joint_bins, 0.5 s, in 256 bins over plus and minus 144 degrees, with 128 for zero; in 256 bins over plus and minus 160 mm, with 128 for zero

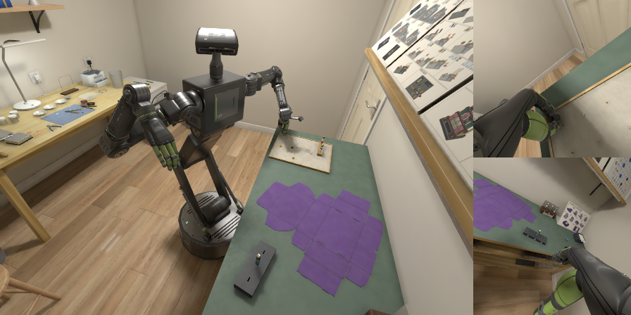R joints -25 68 82 129 93 -110 18, 254 -440 342, 0 0 -100, 100 0 0, 96, tips 15 -12 123, 21 106 124, 4 106 125, -13 107 122, -28 104 102. L joints 89 102 -129 131 45 -94 157, 169 500 31, 1 1 -100, 45 -90 0, 2, tips 15 -38 124, 24 -53 126, 7 -58 126, -10 -41 62, -21 -40 56. Torso joints 451. Base. Camera 853 -756 835, -53 60 -60, 72 69 6

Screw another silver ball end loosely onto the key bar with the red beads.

128 128 128 128 128 128 128 255 128 128 128 128 128 128 128 128 128 128 128 128 128 128 128 128 126 128 129 129 127 130 0 128 128 128 128 128 128 128 128 128 128 128 128 128 128 128 128 128 128 128
